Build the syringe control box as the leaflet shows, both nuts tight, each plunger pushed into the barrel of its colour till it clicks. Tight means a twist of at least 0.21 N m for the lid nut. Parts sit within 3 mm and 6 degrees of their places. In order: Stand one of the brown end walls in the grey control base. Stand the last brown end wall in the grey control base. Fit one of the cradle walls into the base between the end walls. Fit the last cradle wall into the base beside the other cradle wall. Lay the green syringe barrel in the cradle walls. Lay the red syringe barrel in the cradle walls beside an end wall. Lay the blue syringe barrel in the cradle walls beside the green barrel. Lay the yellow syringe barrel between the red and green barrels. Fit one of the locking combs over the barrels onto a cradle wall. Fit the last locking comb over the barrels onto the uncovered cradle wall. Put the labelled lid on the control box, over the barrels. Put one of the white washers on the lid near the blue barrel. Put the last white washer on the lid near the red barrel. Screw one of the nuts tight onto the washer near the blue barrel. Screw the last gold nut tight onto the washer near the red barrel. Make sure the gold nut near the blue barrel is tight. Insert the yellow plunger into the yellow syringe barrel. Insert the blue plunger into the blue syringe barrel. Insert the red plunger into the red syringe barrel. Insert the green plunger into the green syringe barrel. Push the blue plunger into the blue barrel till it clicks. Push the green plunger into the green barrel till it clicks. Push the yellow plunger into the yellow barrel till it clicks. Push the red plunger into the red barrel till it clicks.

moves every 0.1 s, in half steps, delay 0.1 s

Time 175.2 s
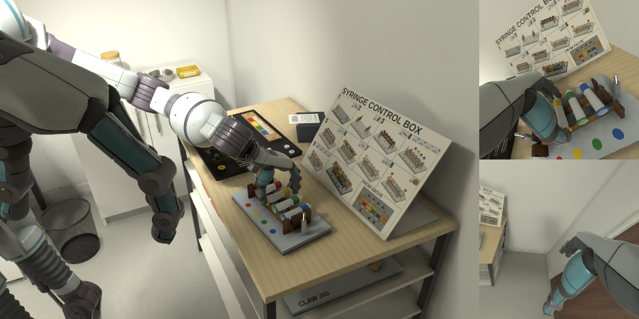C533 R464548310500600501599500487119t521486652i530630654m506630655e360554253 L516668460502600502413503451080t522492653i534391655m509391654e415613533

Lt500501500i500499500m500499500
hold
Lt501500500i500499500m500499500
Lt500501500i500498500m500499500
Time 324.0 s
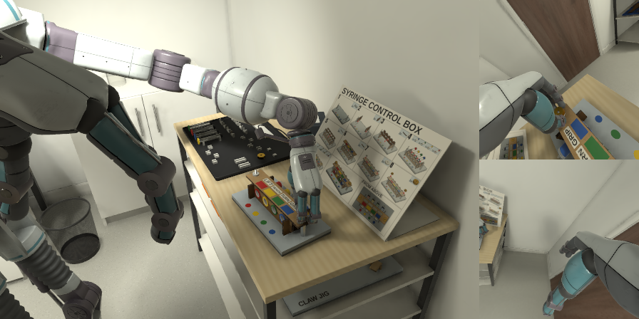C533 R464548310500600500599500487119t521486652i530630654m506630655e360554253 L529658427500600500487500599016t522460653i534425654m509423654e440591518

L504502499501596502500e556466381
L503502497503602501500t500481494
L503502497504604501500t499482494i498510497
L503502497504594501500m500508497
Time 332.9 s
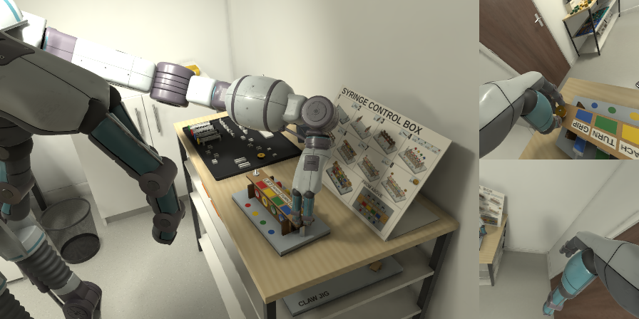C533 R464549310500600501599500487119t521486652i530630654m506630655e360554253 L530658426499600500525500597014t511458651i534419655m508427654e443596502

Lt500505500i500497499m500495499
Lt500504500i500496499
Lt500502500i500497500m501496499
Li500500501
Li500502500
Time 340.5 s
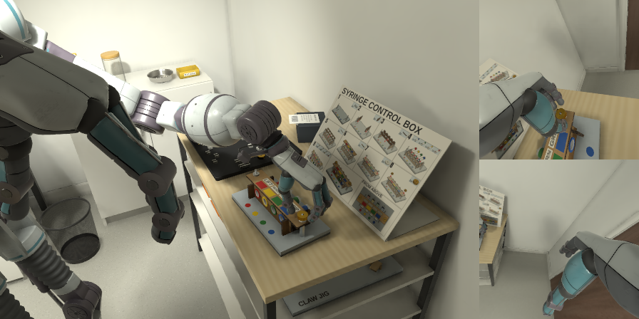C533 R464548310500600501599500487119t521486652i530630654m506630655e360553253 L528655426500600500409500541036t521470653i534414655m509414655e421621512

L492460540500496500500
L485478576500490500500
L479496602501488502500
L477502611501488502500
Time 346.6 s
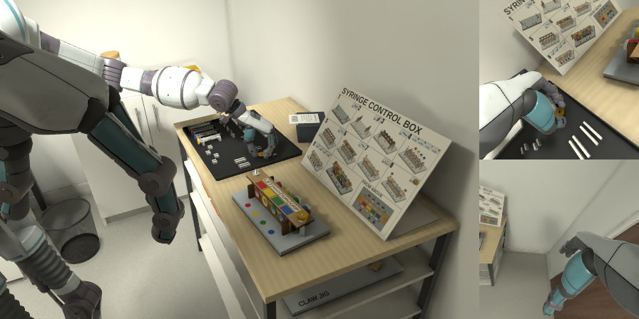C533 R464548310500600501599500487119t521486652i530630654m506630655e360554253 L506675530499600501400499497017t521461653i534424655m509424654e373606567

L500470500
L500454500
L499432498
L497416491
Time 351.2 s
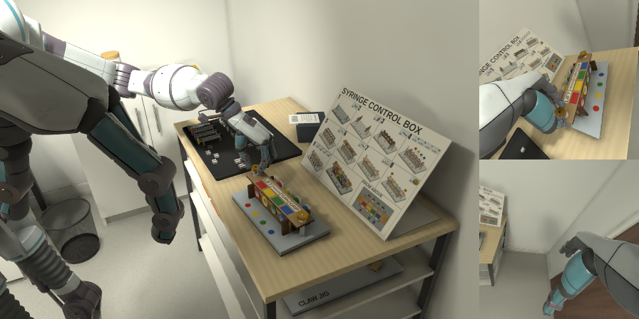C533 R464548310500600501599500487119t521486652i530630654m506630655e360553253 L500655479499600502405498532018t521462653i534423655m509424655e387610559

L500504500500506500500
L500506500500512500500t502489497i499508498
L501506502500514500500t502488497m500504498
L501506502500514500500t502487497i498509497m500505498
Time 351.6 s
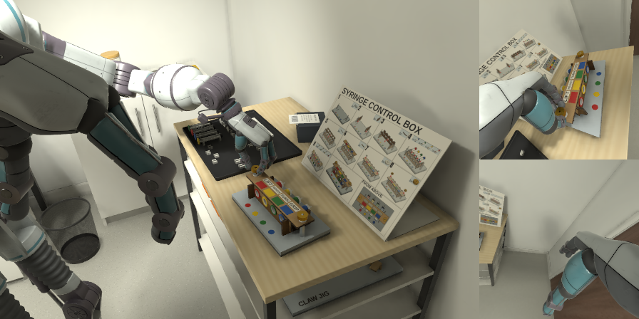C533 R464548310500600501599500487119t521486652i530630654m506630655e360554253 L500656479499600502407498538018t521462653i534423655m509424654e387609559

L501506502498520501500i498509497
L501504502500530500500t502485496i498510497e509472516
L501504502501550502500t502483495i498510497m500506498e525446525
L501504502501570502500t502482494i498511496e545420529
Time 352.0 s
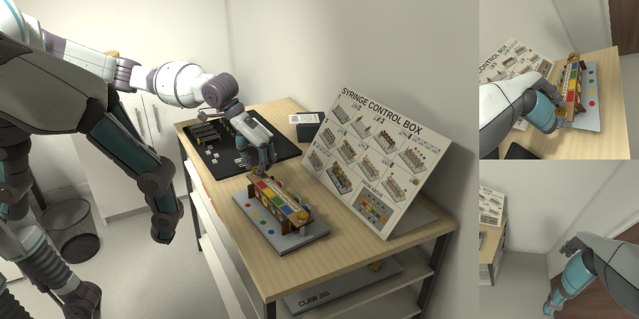C533 R464548310500600501599500487119t521486652i530630654m506630655e360553253 L501656479500600502416498554017t521462653i534424655m509424654e388606561

L503506503499580503500t503483495e556418522
L503504503499580503500
L503504503499580503500t503482494m499507497
L503504503501584504500i497512496
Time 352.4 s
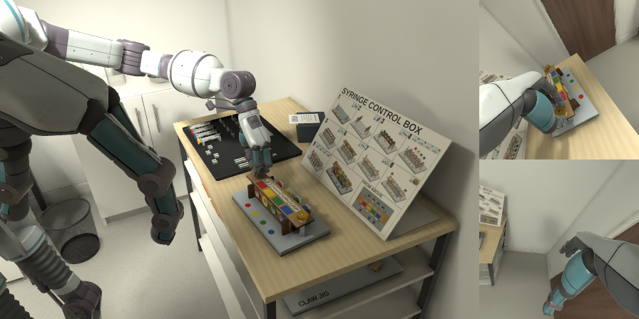C533 R464549310500600500599500487119t521486652i530630654m506630655e360554253 L501657479500600503458498591017t522461653i534423654m509425654e398592564

L505504503501592504500t502481494e570508443
L505504503501598504500t502481494i497514496m500508497
L506504500503604503500t502480494
L506504500503606503500i497515495
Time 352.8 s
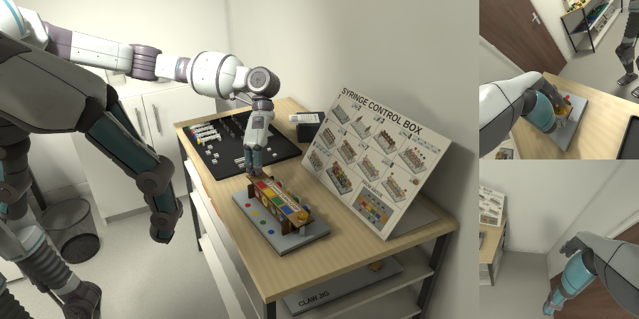C533 R463548310500600500599500487119t521486652i530630654m506630655e360553253 L501657479501600502523498597016t522460652i534422655m508425654e411594554

L506504500505608503500
L506504498505608503500e579480421
L504504499505608503500t501482494i498514495
L504504499505606503500
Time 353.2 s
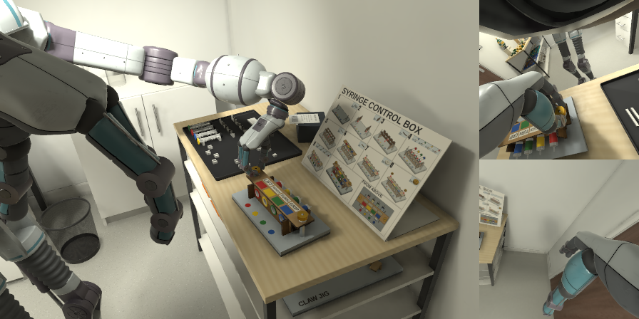C533 R463548310500600500599500487119t521486652i530630654m506630655e360554253 L501656479501600501585498553016t522460652i534422655m508424654e427593538

L504504499504606501500e549470450
L503504497504608501500e545446470
L503504497504608501500e541434484
L502504499504584501500i497515496
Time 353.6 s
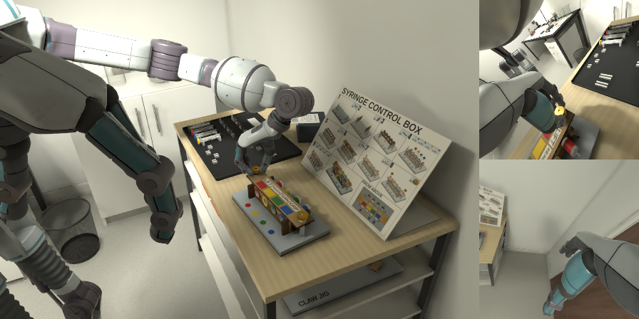C533 R463548310500600500599500487119t521486652i530630654m506630655e360553253 L501656478502600501598499478016t521459652i535422654m508424654e437585529

L502504499503544501500e511476496
hold
hold
Lt503483495i497514495m500508497
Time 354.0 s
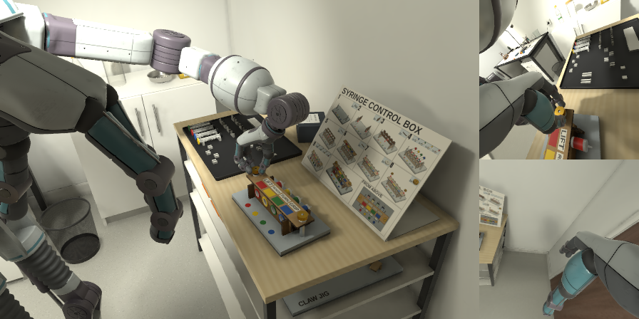C533 R464548310500600501599500487119t521486652i530630654m506630655e360553253 L501656478501600501587500451016t521460652i535423655m508424654e440579528

L503504501t502491498i498507498m500504499
L501504504498496501500t500499500i500499500m500501500e501492504
L501502504498490501500t501500500m500499500e500490506
L501502504498486501500i500499500
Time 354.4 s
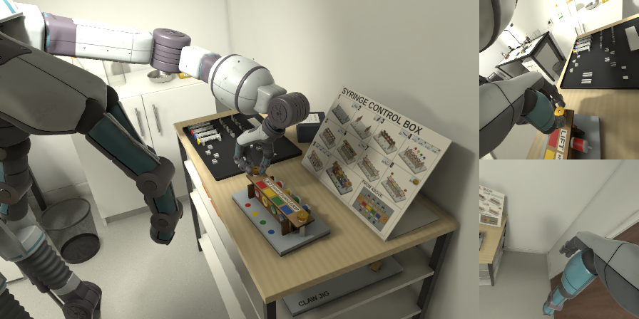C533 R464548310500600501599500487119t521486652i530630654m506630655e360554253 L501656478500600501588500453018t520461653i534422655m508424655e441578529

L499502504500466500500t501500500i500499500m500499500
L501502504500430500500t500501500i500499500m500499500
L501502502500404500500t500503500i500496500m500497500e480518521
L501500504500394500500t500503499m500497499
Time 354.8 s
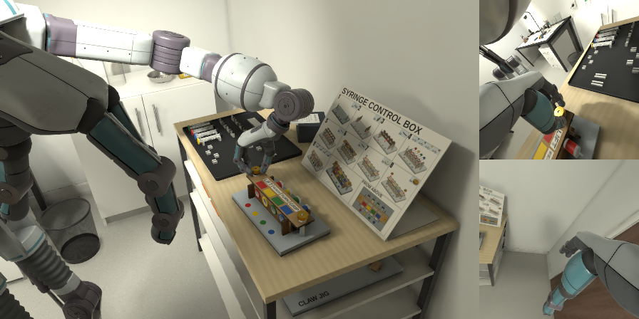C533 R464548310500600501599500487119t521486652i530630654m506630655e360554253 L501657479500600501599500487021t520463653i535420655m508421655e439579530

L499498504498394501500i500498500
L499498503498394501500t500500499e449514561
L497498503497394499500t500499500
L499498503497394499500t501500501i499500500m500500501
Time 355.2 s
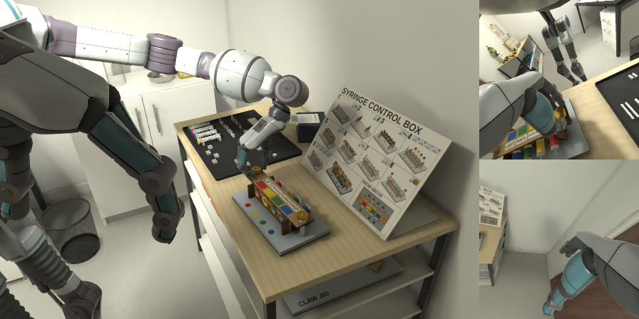C533 R464548310500600501599500487119t521486652i530630654m506630655e360554253 L501657479500600502581499559026t520465652i535418655m508419654e432583539

L496500501496394499500e422500583
L498500501496394499500t501501501
L498498501495396497500i500501500m501500500
L496502501495402497500e425480573
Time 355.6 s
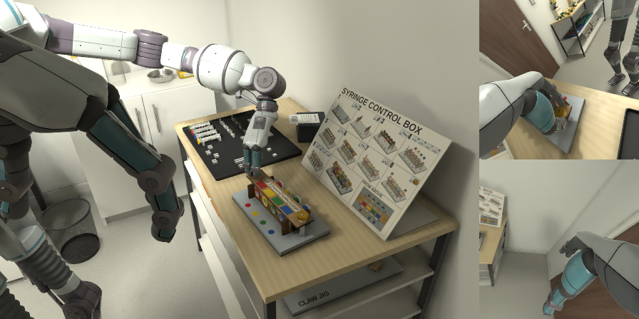C533 R464548310500600501599500487119t521486652i530630654m506630655e359553253 L501656479499600502517498598027t521465653i534418655m508419655e418583555

L496498499495410497500
L497496499495420497500
L497498497497428499500
L497500497497432499500e459506524
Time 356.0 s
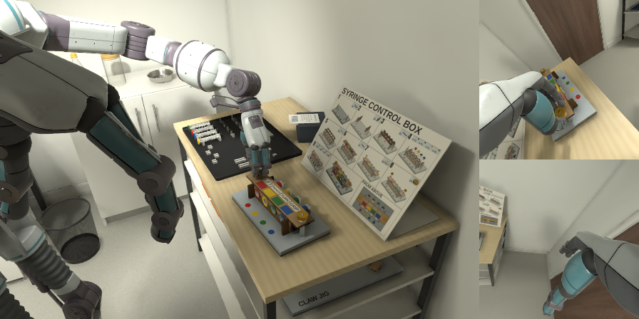C533 R464548310500600501599500487119t521486652i530630654m506630655e360554253 L501656479498600501456499590026t521465653i534419655m509419655e405578567

L499500496497432497500e456534512
L497502499499432498500e454556502
L499498498499432498500e458572488
L497500499501426497500e466578480
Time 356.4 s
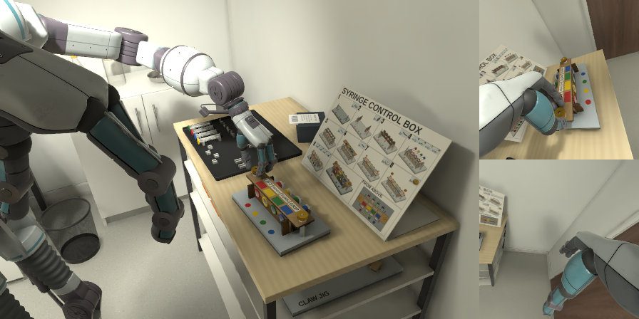C533 R464548310500600501599500487119t521486652i530630654m506630655e360553253 L501656479498600499419499559026t521465653i534419655m509419655e397583570

L499500498501422497500
L502498499501432497500
L502498499501462497500
hold
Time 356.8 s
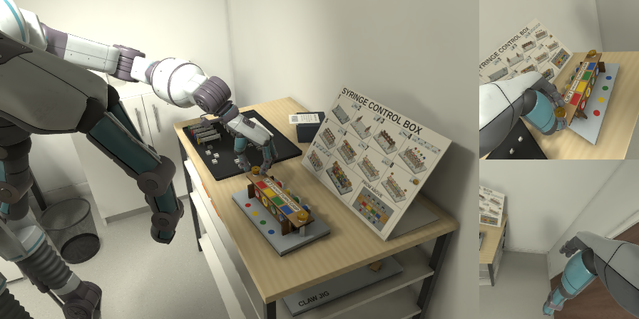C533 R464548310500600501599500487119t521486652i530630654m506630655e360554253 L500656479499600498401500514026t521465653i534419655m509419655e392597565

hold
hold
hold
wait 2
L499502498
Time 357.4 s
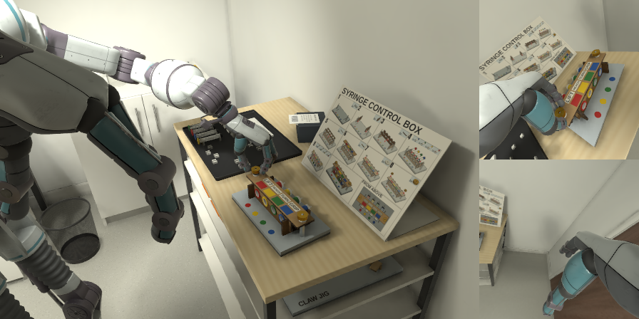C533 R464548310500600501599500487119t521486652i530630654m506630655e360554253 L500656479500600499401500512026t521465653i534419655m509419655e392598564

hold
hold
hold
L500500500500502500500t500497500i500504500m500503500
L500500500500506500500t500495500i500506500m500505500
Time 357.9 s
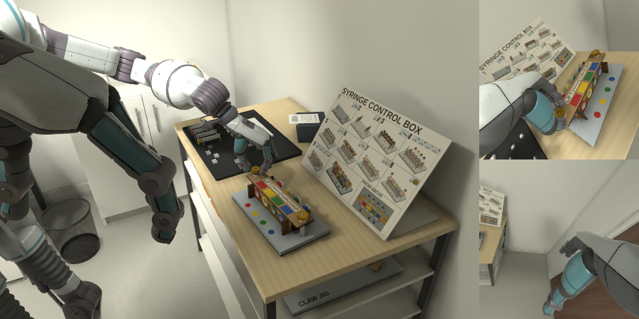C533 R464548310500600501599500487119t521486652i530630654m506630655e360554253 L500657479500600499401500512026t521465653i534419655m509419655e392598564

L500500500500510500500i500506500m500505500
L500502500500518500500t500495499i499503499m500502499
L501502502500540500500t501484495i498507497m499507496
L501502502500562500500t503474491i498511496m499511495
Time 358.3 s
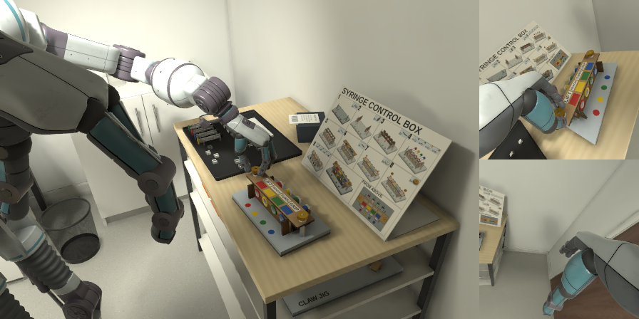C533 R464548310500600501599500487119t521486652i530630654m506630655e360554253 L500657479500600499403500523019t521463653i534424655m509422655e392597565

L501500502500572500500t502477492
L502500499498572501500t502476492i498511496m500511496e525450511
L502500499498570501500t501477492e536442507
L502500499498568501500e539456498
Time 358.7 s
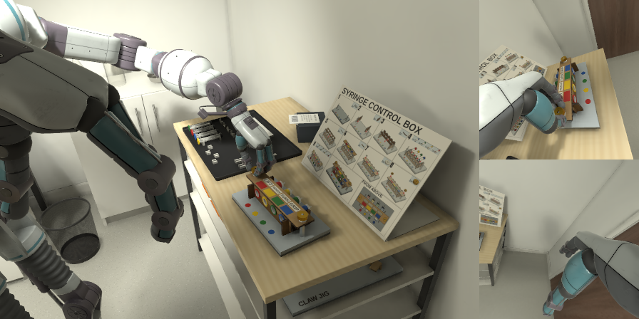C533 R464548310500600500599500487119t521486652i530630654m506630655e360554253 L500657479500600500426500568016t523460653i533425654m509423654e395588569

L502500499498568501500t500478492
L502500499499570503500
L502500499501574502500
L504502499501584502500
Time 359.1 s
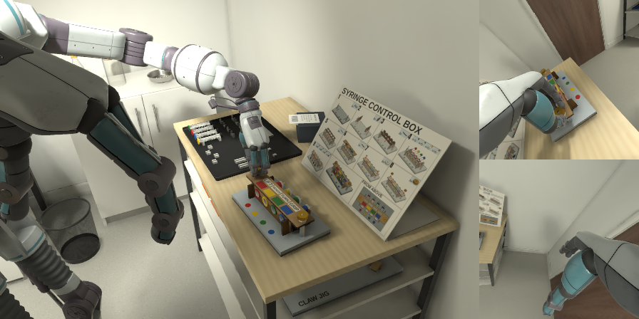C533 R464548310500600500599500487119t521486652i530630654m506630655e360553253 L500657479500600500468500595016t523460653i533425654m509423654e402584566

L504502499501594502500
L504500499501602502500e581514427
L503502497503606501500
L503502497503606501500
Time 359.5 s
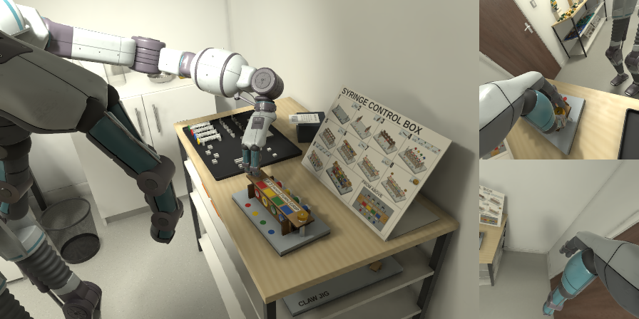C533 R464548310500600500599500487119t521486652i530630654m506630655e360554253 L501657479500600500535500594016t523460652i533425654m509423654e415588554

L503500497503606501500t499477492e578492416
L503502497504606501500
L503502495504606501500
L501502496504606501500e552480441
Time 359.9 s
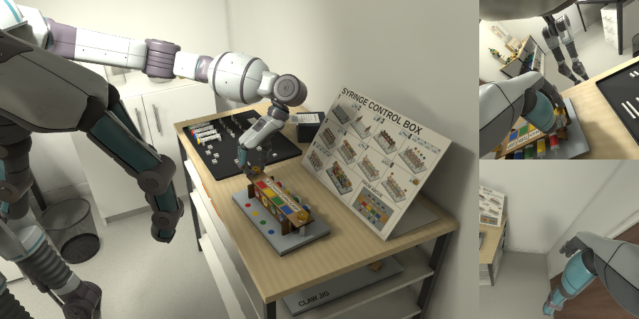C533 R464548310500600500599500487119t521486652i530630654m506630655e360553253 L501657479501600499590500543016t523460652i533425654m509423654e430587539

L501502496504606501500
L499502496506606498500e532472469
L499502496504600499500t498478492i499510497e526464483
L499500496504564501500
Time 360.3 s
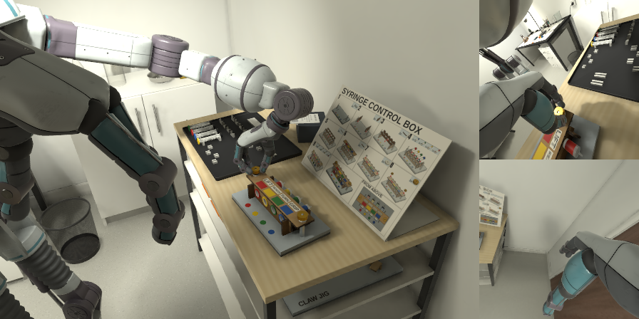C533 R464548310500600500599500487119t521486652i530630654m506630655e360553253 L501657479501600499595499469016t523460652i533425654m509423654e438582530

hold
L499502498502504499500
hold
Lt499483495i498507498m499507497
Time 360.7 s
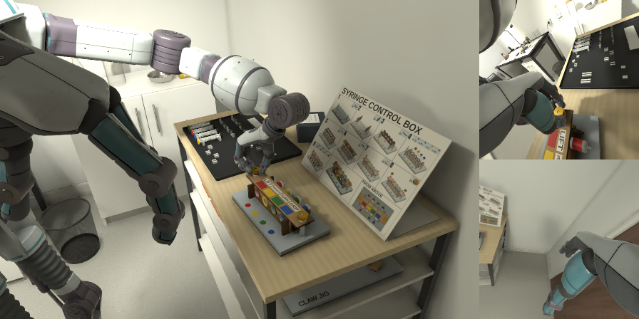C533 R464548310500600501599500487119t521486652i530630654m506630655e360554253 L501657479500600500588500452016t522460652i534425654m509423654e440579529

L499502498500498500500t500494498i499502499m500503499e502494499
L499500498500494500500t501500500i500499500m500499500e504488501
L499500498500490500500t500501500e504486501
L497502499500480500500i500499500e505486503
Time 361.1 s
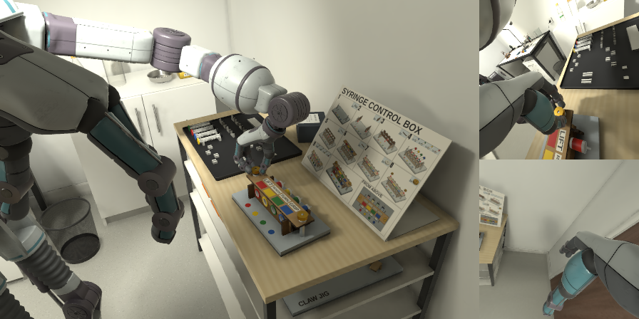C533 R464548310500600500599500487119t521486652i530630654m506630655e360553253 L501657479500600500589500454019t522462653i534424654m509422654e440578529

L500500500500446500500t500500499m500499500e507466508
L500500500500412500500t500501500i500498500m500498500e500470519
L503496501500394500500
L499500504498392501500t500501500e464510550
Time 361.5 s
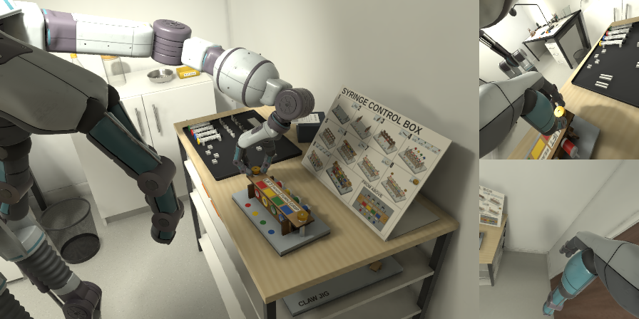C533 R464548310500600501599500487119t521486652i530630654m506630655e360553253 L501657478501600502600499498023t522464653i535421654m509420654e441572531

L499498504496392501500
L499496504496394499500
L497500503496394499500t500499500
L499500503497392499500
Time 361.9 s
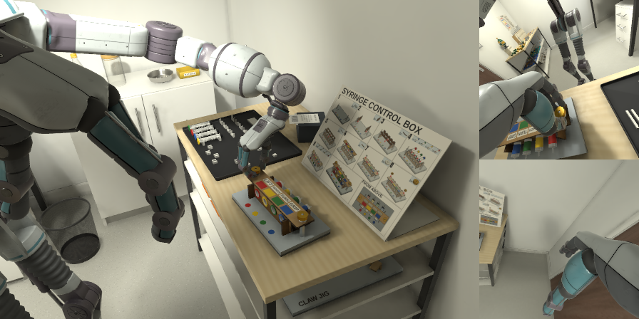C533 R464548310500600501599500487119t521486652i530630654m506630655e359553253 L501657479500600502573499568024t521465653i535421654m509420654e433575542

L498498501497392499500
L496498501496392499500e418484584
L496498501495400497500
L498496501497412497500
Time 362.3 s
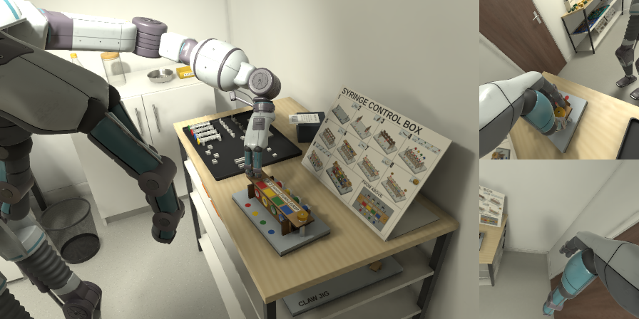C533 R464548310500600501599500487119t521486652i530630654m506630655e360553253 L501657479498600502504498600024t521465653i535421654m509420654e418574558

L496500499497422497500
L497500499497430497500
L497500499497438497500
L497498499499442498500
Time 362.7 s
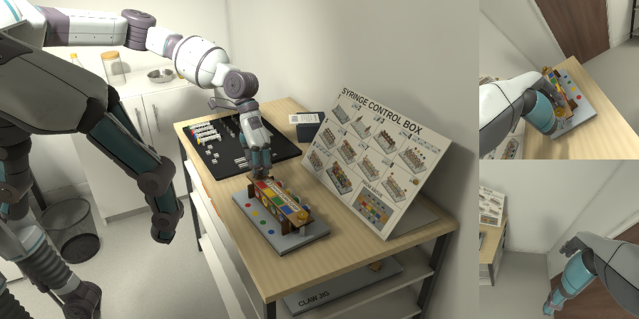C533 R464548310500600501599500487119t521486652i530630654m506630655e360553253 L501657479498600501451499587024t521464653i535421654m509420654e407570568

L497500499499442498500e471512514
L499498498499440498500e467538509
L499500498499440498500e467554502
L500500500501440497500
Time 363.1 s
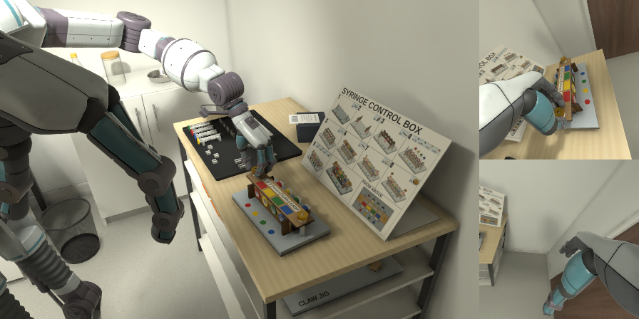C533 R464548310500600501599500487119t521486652i530630654m506630655e360553253 L500657479498600499419499559023t521464653i535421654m509419654e401572571

L502498499501434497500e486544490
L502498499501426497500
L500500500501420497500
L502500499504408499500
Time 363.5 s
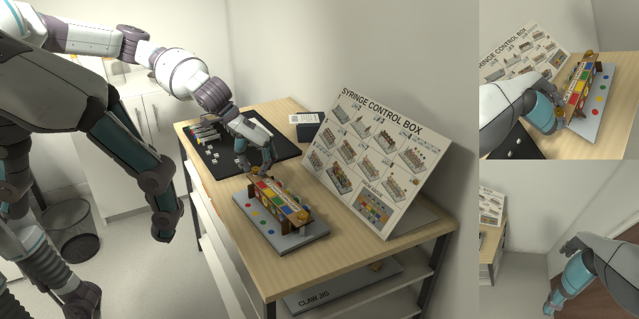C533 R464548310500600501599500487119t521486652i530630654m506630655e359553253 L500657479499600498401499513023t521464653i535421654m509419654e398582569

L504498499504396499500e542570436
L503498497504390501500
L501498497504400501500e560556419
L501498497504440501500
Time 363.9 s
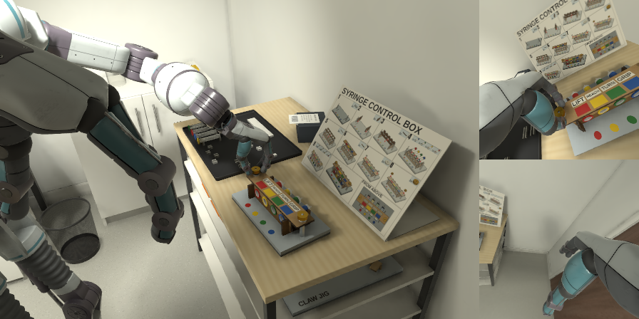C533 R464548310500600500599500487119t521486652i530630654m506630655e360553253 L500657478500600497418498443023t521464653i535421654m509419654e405595558

L503498501506478500500
L499498503
L498498501
Li499501500
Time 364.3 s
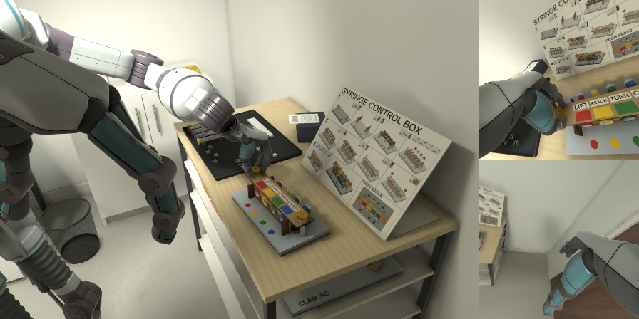C533 R464548310500600500599500487119t521486652i530630654m506630655e360553253 L500657478500600499429499430023t521464653i535421654m509419654e410599551

L503500501500502500500t500497500i499504500m500504500
L501500504500506500500
L501500502500512500500t500502500i500504500m500504500
L499500503500524500500t501494498i499502499m500501499
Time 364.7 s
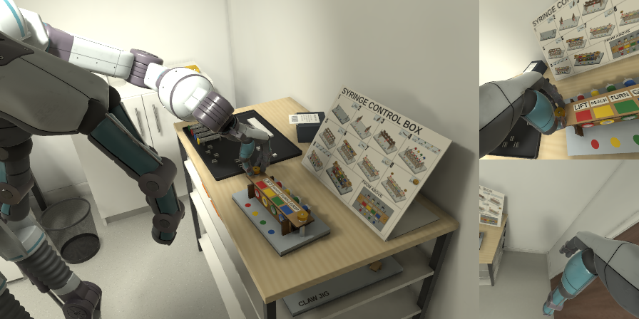C533 R464549310500600501599500487119t521486652i530630654m506630655e360553253 L501657479500600499427500432021t521463653i534423655m509422654e410598552

L499502503500558500500t502482495i499507498m500506497e471458552
L498502501500592500500t502470490i498512496m499511495
L497500503499606498500t502471490i498513495
L497500505497604499500t502471490i498513495m499513495
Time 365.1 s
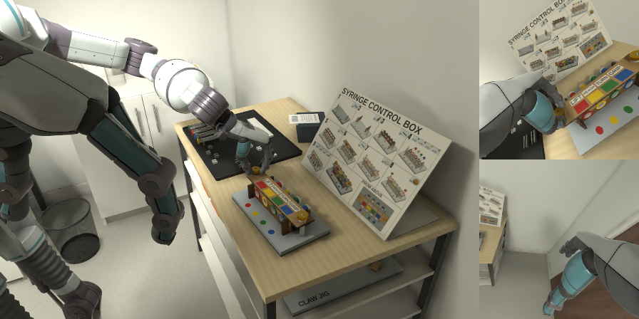C533 R464548310500600501599500487119t521486652i530630654m506630655e360553253 L500657479499600501404499473017t522461652i534424654m509422653e405591560

L499500504496592499500i498514495e471436547
L501502504496578499500
L501500504496572501500t501474491i497513496
L501500504498566501500e508456512
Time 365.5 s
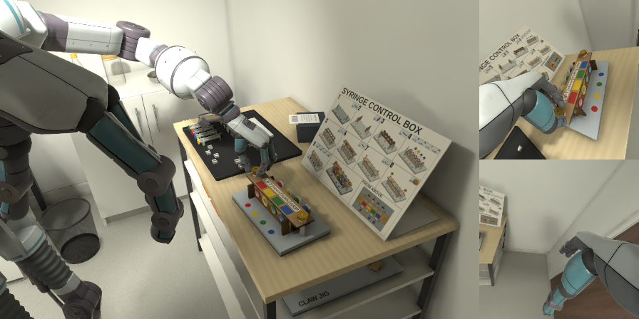C533 R464548310500600501599500487119t521486652i530630654m506630655e360553253 L500657479499600501407499536016t523460652i534425654m508422654e399579570

L501502504498562501500t500476491i497512496m500512495e519450506
L501502504498558501500t500477492i498511496e525454500
L504502505498556501500t500478492m500511495
L503502503498558501500m500511496
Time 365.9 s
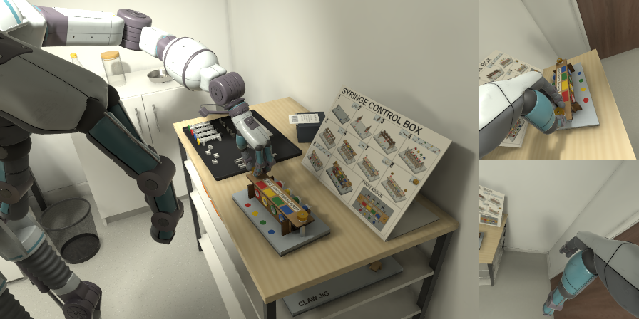C533 R464548310500600500599500487119t521486652i530630654m506630655e360553253 L500657479500600501431499573016t523460652i534424654m509422654e403570571

L503500503498560501500
L505500503499560503500
L505500503501564502500
L504500501500576500500e548520459
